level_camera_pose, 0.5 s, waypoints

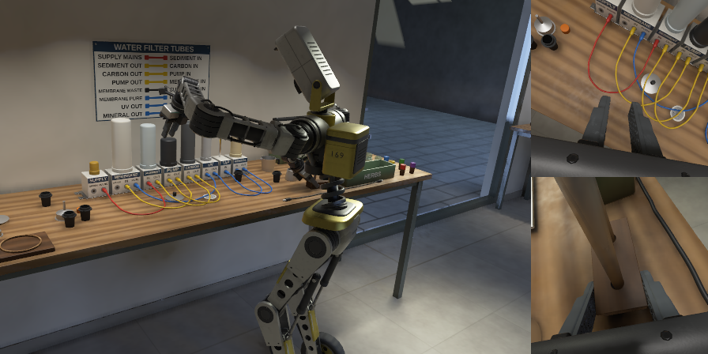R 276 705 2099, 62 71 34, 47 0 -88, 50. L -327 402 1659, -38 87 30, 62 0 78, 24. Base. Camera 727, 2 31 95, 100 -7 0
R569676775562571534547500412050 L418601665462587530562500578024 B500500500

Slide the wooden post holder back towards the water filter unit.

R569672775562571533548500412044 L418601665462587531562499578024
